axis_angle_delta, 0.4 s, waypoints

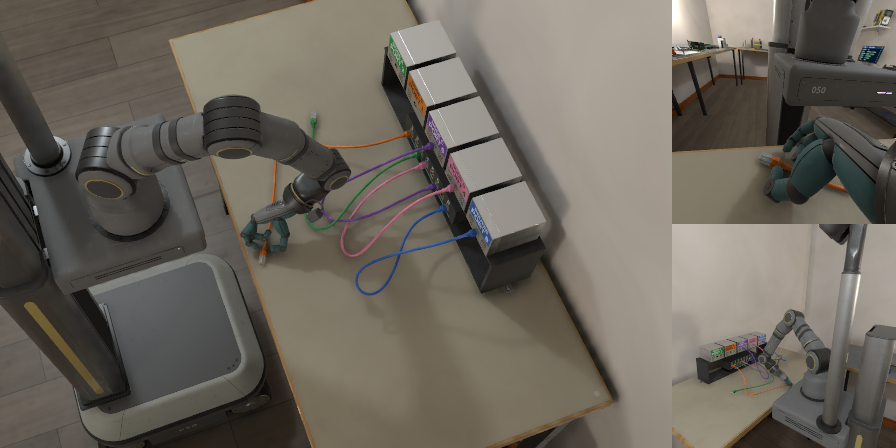R 278 -129 810, -32 -53 -79, -86 51 1, 13, tips 14 21 91, 15 58 92, 5 37 62. Base. Camera 129 -837 2351, 18 41 -89, 94 -35 2

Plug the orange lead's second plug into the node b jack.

position: -0.3 -0.5 -1.0; rotation: -0.54 -0.44 0.72 0.8; gripper: 1.3; thumb: 0.0 0.0 0.0; index: 0.0 -0.1 0.0; middle: 0.0 0.0 0.0
base: 0.0 0.1 0.0
